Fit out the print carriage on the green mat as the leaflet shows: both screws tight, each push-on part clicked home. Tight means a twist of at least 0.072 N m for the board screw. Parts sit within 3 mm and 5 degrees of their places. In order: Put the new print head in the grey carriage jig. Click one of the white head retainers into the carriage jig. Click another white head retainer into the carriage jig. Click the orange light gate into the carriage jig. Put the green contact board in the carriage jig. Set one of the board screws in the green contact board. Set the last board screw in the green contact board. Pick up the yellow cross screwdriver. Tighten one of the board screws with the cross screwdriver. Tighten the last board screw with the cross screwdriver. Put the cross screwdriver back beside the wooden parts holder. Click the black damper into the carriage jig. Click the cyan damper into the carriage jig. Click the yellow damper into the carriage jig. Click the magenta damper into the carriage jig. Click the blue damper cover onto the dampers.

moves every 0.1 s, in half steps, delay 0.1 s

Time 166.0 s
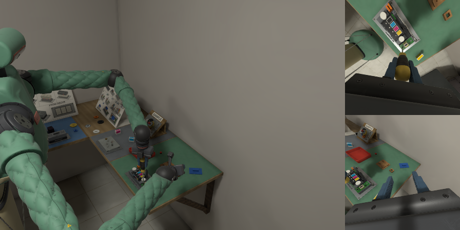C529 R518728523531547583592465486052e439685368 L469746544500600501596500474028e410658651

L495506503500538500500
L495506503500570500500e508492491
L498506502500596500500
L496506501500610500500
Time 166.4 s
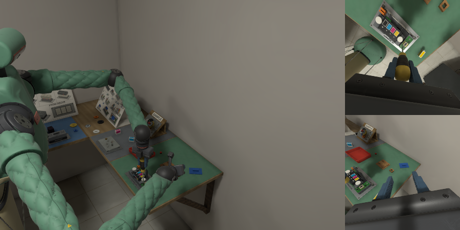C529 R518728523531547583592465486052e439685369 L469746544500600500587500450028e410657651

L496506501500612500500e511486488
L496506501500610500500
L498506502500612500500
L498506502500612500500e508488491
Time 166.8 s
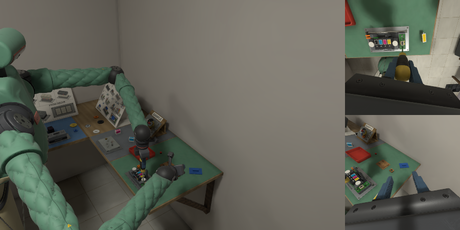C529 R518728523531547583592465486052e439685369 L469746544500600501527501404028e412652650

L496506501500608500500
L496506501500584498500
L496506501500556500500
L498506502498542500500
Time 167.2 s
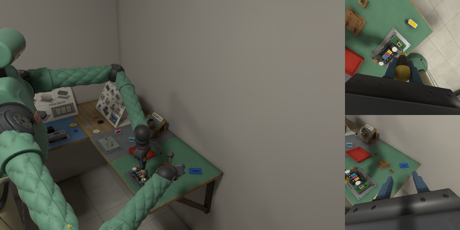C529 R518728523531547583592465486052e439685369 L469746544500600501457501409028e412648649

L498506502498540500500
L496506501500538500500
L496506499500540498500
L496506499500540498500
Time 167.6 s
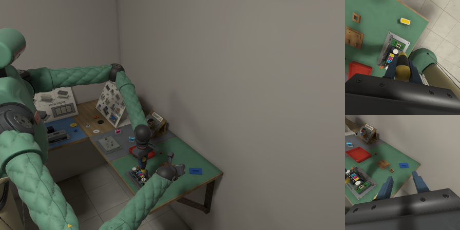C529 R518728523531547583592465486052e439685369 L469746545500600501434500425028e413648649

L498506502498538500500e506504491
L498506502498538500500
L496506501498538500500
L496506499500540498500
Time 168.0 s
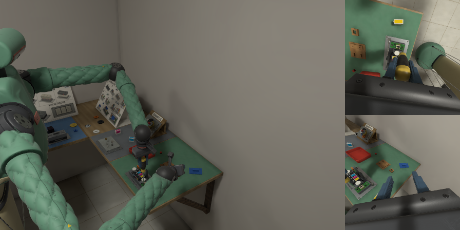C529 R518728523531547583592465486052e439685369 L469746545499600500417500444028e413646649

L496506499500544500500
L496506499500568500500
L496506501498594500500e506500491
L496506501498608500500
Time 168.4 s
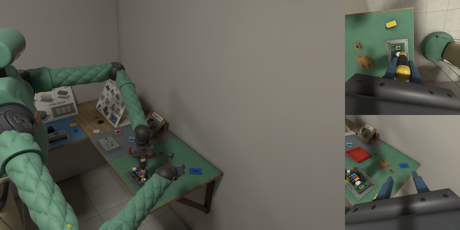C529 R518728523531547583592465486052e439685368 L469746544500600501403500476028e413645648

L496506501498612500500
L496506499500614500500e509500487
L498506500500612500500
L498506500500614502500e509500487
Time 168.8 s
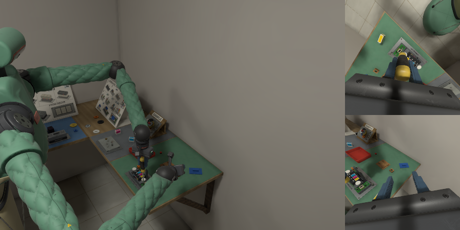C529 R518728523531547583592465486052e439685369 L469746545500600501413500550028e414642648

L496506501498612502500
L496508501498614500500e505496493
L496508501498614500500
L496508501500614500500
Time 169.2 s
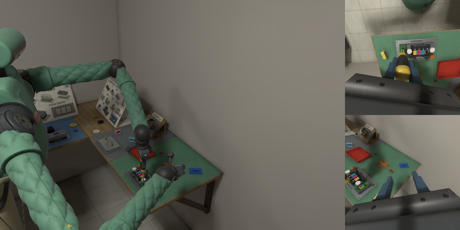C529 R518728523531547583592465486052e439685369 L469746545500600501475499597028e415639647

L496506499500602500500
L496498501500552500500
L496492501500492500500
L496490501500438500500
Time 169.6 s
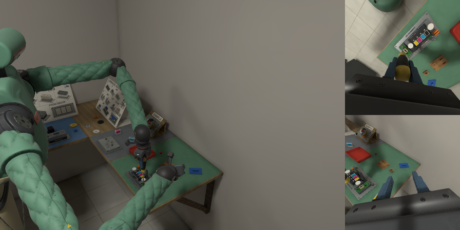C529 R518728523531547583592465486052e439685368 L469746544500600501537499593028e415638646

L496490501500402500500e503508496
L496494501500386500500e503512496
L496496499498382498500
L496498499500384498500
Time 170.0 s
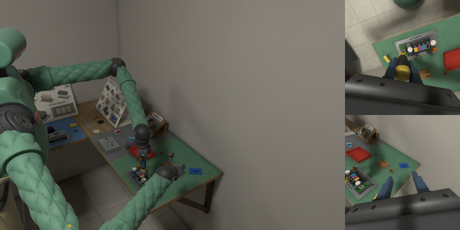C529 R518728523531547583592465486052e439685368 L469745545500600501479499598028e415638647

L498498502500384500500e503516496
L498498502498382500500
L498496502498382498500
L496496501500382500500
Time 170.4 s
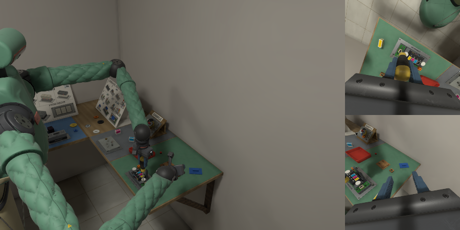C529 R518728523531547583592465486052e439685368 L469745544500600500413500550028e414640648

L498496502500384500500e503522494
L498498502500382500500
L496498499500384498500
L496498499500386498500e503518494
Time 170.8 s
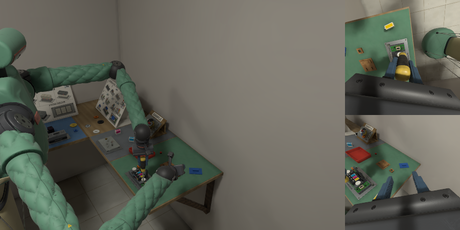C529 R518728523531547583592465486052e439685368 L469745545500600500405500468028e413643649

L498496500500384498500
L498496502500384500500
L496498501500386500500e500524498
L496498501500414500500
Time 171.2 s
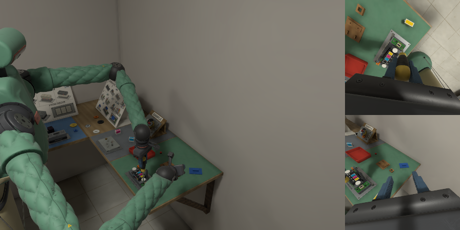C529 R518728523531547583592465486052e439685368 L469745544500600501459501409028e413647649

L498496502500444500500
L498496502500458500500
L498496502500462498500
L498496500500464498500
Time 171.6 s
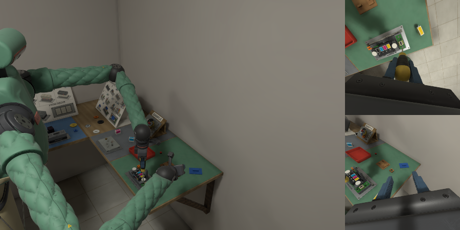C529 R518728523531547583592465486052e439685368 L469745545500600500508500400028e412649650

L496498501500460500500
L496498501500434500500e503516493
L498498502498404500500
L498496500498388500500
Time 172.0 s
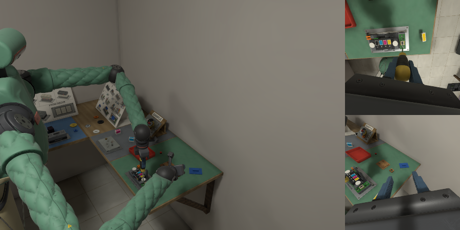C529 R518728523531547583592465486052e439685368 L469745545500600501541501409028e412650650

L496498501500386500500e501526494
L496504501502410500500
L498512502500442498500
L498510500500470498500
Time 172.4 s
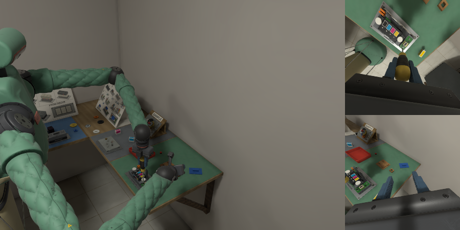C529 R518728523531547583592465486052e439685368 L469745545500600500592500461028e411654651

L498506502500490500500
hold
hold
L496506501500546500500
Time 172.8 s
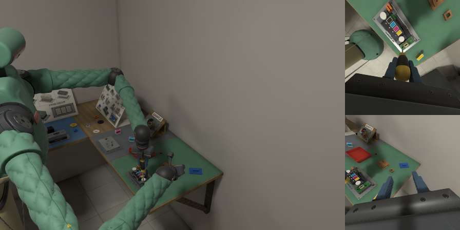C529 R518728523531547583592465486052e439685369 L469746544500600500596500474028e411655651

L496506501500592500500e511488488
L496506501500612500500
L496506501500616500500
L496506501500616500500
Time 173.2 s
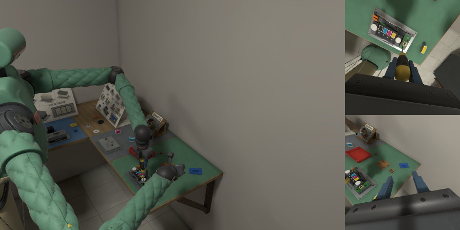C529 R518728523531547583592465486052e439685369 L469746544500600500571500430028e411652650

L498506502500614500500e511488486
L496506501500616500500
L496506501500616500500
L496506501500616500500
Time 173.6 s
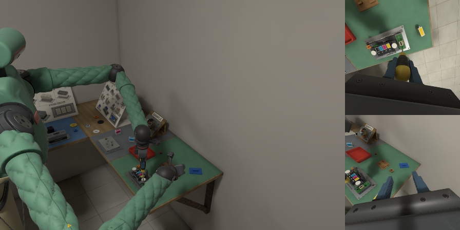C529 R518728523531547583592465486052e439685369 L469746544500600501498501400028e413648649

L498506502500612500500e508492489
L496506501500586500500
L496506501500558500500
L496506501500544500500
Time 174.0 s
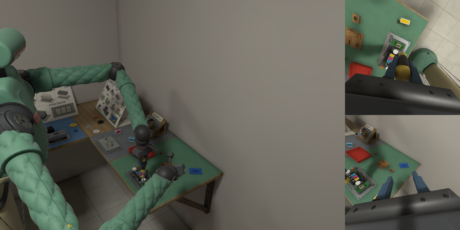C529 R518728523531547583592465486052e439685369 L469746545500600501432500427028e413645648

L498506502498540500500
L496506501498540500500
L496506501498538500500
L496506499500540500500
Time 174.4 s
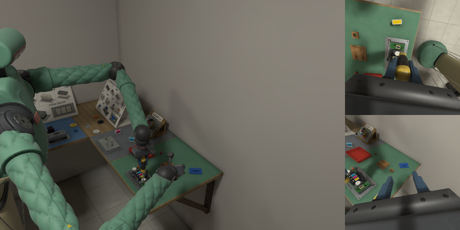C529 R518728523531547583592465486052e439685369 L469746545500600501414500449028e413644648

L496506499500540500500
L496506499500540500500e509502487
L496506501498540500500
L496506501498540500500
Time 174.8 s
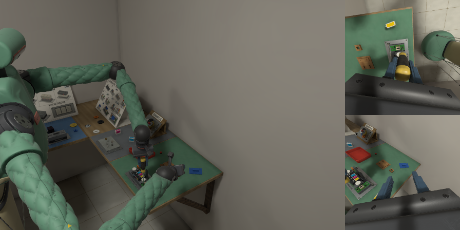C529 R518728523531547583592465486052e439686368 L469746544500600501403500474028e414643648

L496506501498546500500
L498506502498570500500
L496506501500598500500e506502491
L496506499500612500500
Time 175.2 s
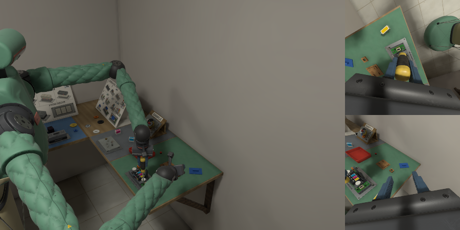C529 R518728523531547583592465486052e439686368 L469746545500600501400500510028e414642648

L496508499500614500500
L498508502500616502500e509502487
L498508502498618502500e508500489
L496508501500618502500e508502489
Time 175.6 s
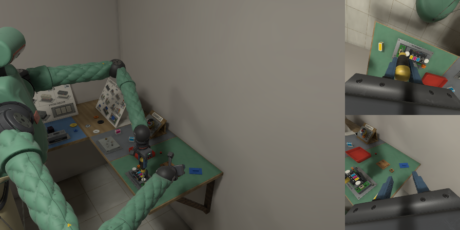C529 R518728523531547583592465486052e439685369 L469746544500600501429499571028e415640647

L494508501500618500500e506504491
L496508501500616500500e506506491
L496506501500606500500e506506491
L496498501500556500500
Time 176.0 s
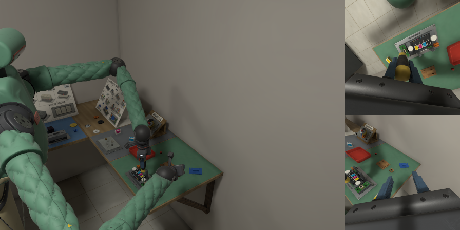C529 R518728523531547583592465486052e439686368 L469746545500600500514500599028e415637646

L496492501500492500500
L496490501500438500500
L496490501500402500500e503510496
L496494499500388500500e505512493
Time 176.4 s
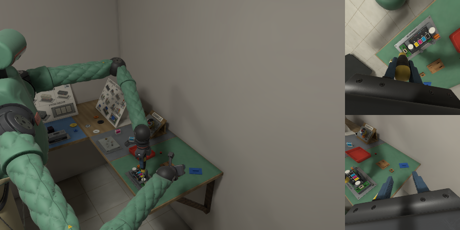C529 R518728523531547583593465486052e439686368 L469745545500600500518500598028e415637646

L496496499500386500500
L498496500500384498500
L498498502500384498500e503520496
L498496502498384498500
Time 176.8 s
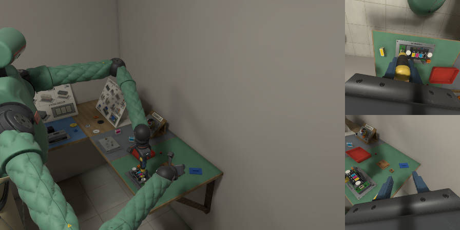C529 R518728523531547583592465486052e439685368 L469745544500600501441499580028e415638647

L496498501498384500500e503516496
L496498501500382500500
L498496502500384500500
L498496502500384498500
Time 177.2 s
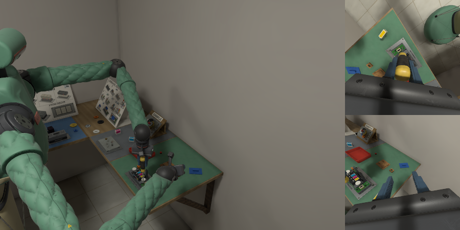C529 R518728523531547583592465486052e439685368 L469745544500600500400500510028e414640647

L498498502500388498500
L496496501500416498500e503518494
L496498501500444500500
L498498500500460500500
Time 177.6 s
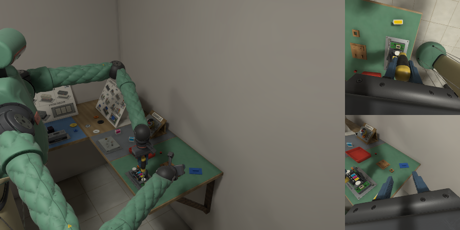C529 R518728523531547583592465486052e439685368 L469745545500600501421501439028e413643649

L498498500500462500500e506512491
L498496500500462500500
L496496501500462500500
L496496501500462500500
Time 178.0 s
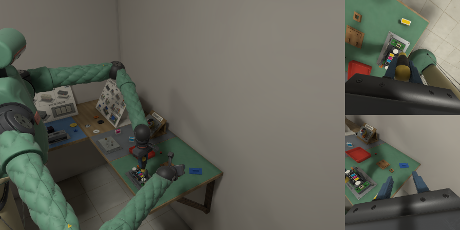C529 R518728523531547583592465486052e439685368 L469745544500600501441500419028e413644648

L496496501500462498500
L498496502500462498500
L498498502500462500500e506508491
L498496502498462500500
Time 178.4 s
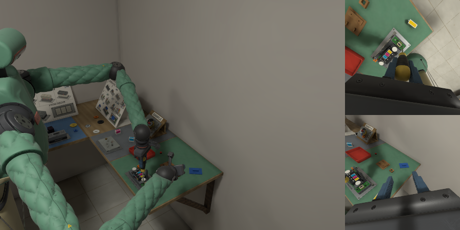C529 R518728523531547583592465486052e439685368 L469745545500600501466501406028e413645649

L496496499500460500500
L496496501500438500500
L498498500500408500500
L498498502500388498500e501526496
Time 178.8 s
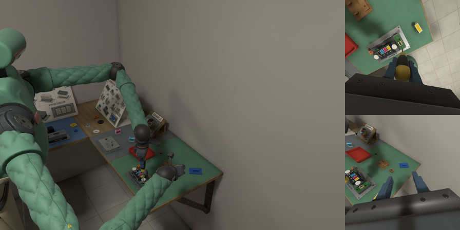C529 R518728523531547583592465486052e439685368 L469745544500600501498501400028e413646649

L496498501500382498500
L496496501500384498500e501522496
L496498501500388500500
L498504500500408500500
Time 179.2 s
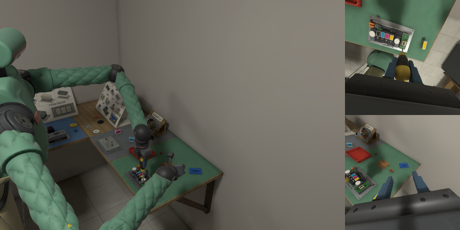C529 R518728523531547583592465486052e439685368 L469745544500600501572500430028e412650650

L498512502500438500500e504526491
L498508502500468500500e503512494
hold
hold
